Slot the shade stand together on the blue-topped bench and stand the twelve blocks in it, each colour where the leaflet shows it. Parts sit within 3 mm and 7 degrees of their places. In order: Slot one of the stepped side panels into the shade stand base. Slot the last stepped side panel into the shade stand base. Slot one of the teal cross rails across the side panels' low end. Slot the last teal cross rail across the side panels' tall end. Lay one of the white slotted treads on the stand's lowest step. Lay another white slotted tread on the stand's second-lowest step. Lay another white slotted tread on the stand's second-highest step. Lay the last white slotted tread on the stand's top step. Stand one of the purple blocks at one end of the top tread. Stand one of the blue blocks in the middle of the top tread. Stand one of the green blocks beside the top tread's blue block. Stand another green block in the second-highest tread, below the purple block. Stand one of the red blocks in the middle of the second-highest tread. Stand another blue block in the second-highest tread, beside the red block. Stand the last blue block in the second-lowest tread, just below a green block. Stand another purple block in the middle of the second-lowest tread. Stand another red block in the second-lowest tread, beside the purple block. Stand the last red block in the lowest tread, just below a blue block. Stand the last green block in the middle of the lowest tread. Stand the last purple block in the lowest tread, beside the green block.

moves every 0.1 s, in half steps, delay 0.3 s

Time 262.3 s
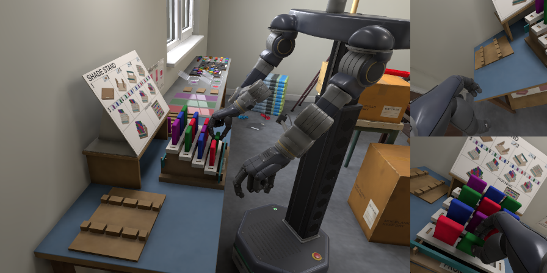C529 R515624482484598486402487518013t515532624i524560625m507560625r490543556l478542551e546610556 L535615391500600500598500517058t515490624i524416626m507417626r490460566l479461560e582608450

R507458502501500514500t500493500i500507500m500508500r500499502l500499501
R501440512496498508500t500495500i500506500r500499504l501498503
R487428523491498502500l501497504
R460432539487498500500i500502500r500499506l501499505
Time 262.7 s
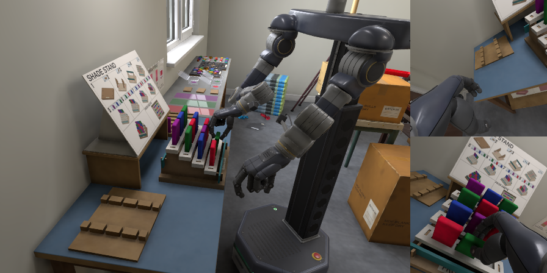C529 R516622482477596487404479517018t515529625i524563625m507563626r490543556l478542551e545610555 L535615391500600500598500517058t515490624i524416626m507417626r490460566l479461560e582608450

R435440553483496498500e492494555
R420446560480494498500r500499505l500499503e499496564
R416452561480496498500r500500502l500500502e507498561
R418460564479496499500r500500502l500500502e520502558
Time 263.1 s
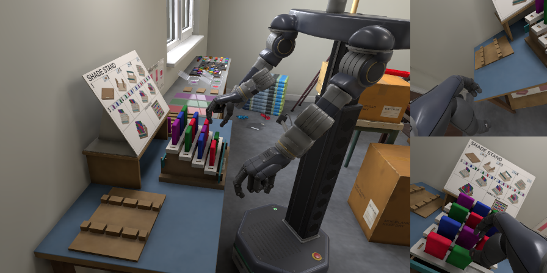C529 R512608487474595482404477518029t515525625i524568625m507569626r490541561l479539555e542608557 L535615391500600500598500517058t515490624i524416626m507417626r490460566l479461560e582608450

R423470573479494499500e536508559
R435490586476494498500e567522554
R448508599472494497500e594532539
R460526605472494497500e606536516
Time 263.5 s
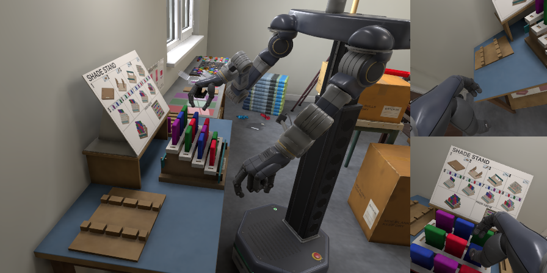C529 R494598500477591466403481517030t515524625i524569625m507569626r490541565l478539559e544608570 L535615391500600500598500517058t515490624i524416626m507417626r490460566l479461560e582608450

R469540603473496498500e602532497
R471550599473496498500
R468556596472494497500
R463560590472494497500
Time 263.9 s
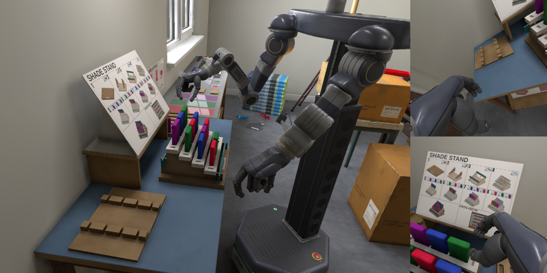C529 R481599520481583448402487515030t515524625i524569625m507569626r490540566l478539559e562614578 L535615391500600500598500517058t515490624i524416626m507417626r490460566l479461560e582608450

R460564585473494498500
R455568579473494498500
R450572569473494498500
R442576556473494498500
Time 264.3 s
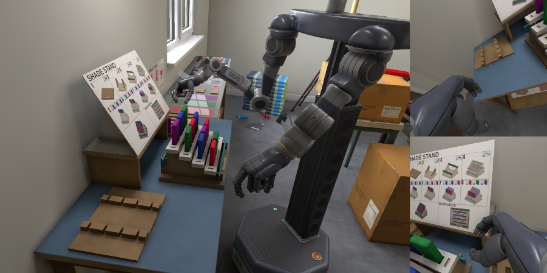C529 R474610540485571431401492513030t515524625i524569625m507569626r490540566l478539559e575617576 L535615391500600500598500517058t515490624i524416626m507417626r490460566l479461560e582608450

R438576541475494497500
R451560518480496498500
R468542497487498500500
R485522491494500499500
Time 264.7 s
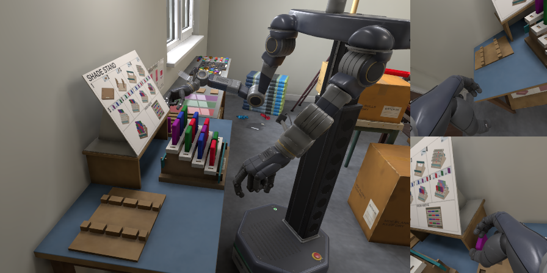C529 R465624554489557419401496510030t515524625i524569625m507569626r490540566l478539559e569614582 L535615391500600500598500517058t515490624i524416626m507417626r490460566l479461560e582608450

hold
hold
hold
hold
